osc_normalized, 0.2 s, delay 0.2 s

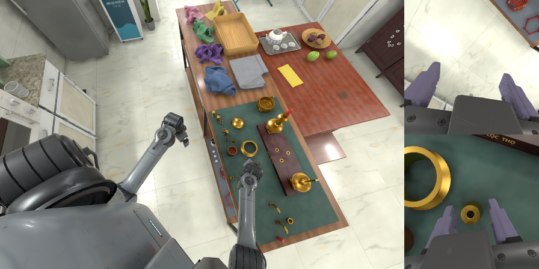R 538 -52 47, 47 0 -88, 0 -100 0, 52. L 318 337 165, 0 0 -100, 0 -100 0, 94. Base. Camera 199 40 977, 25 26 -93, 72 -70 0

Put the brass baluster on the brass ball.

[0.004, 0.000, -0.010, -0.005, 0.004, -0.001, 0.74, 0.000, 0.000, 0.000, 0.000, 0.000, 0.000, -1.00, 0.000, 0.000, 0.000]
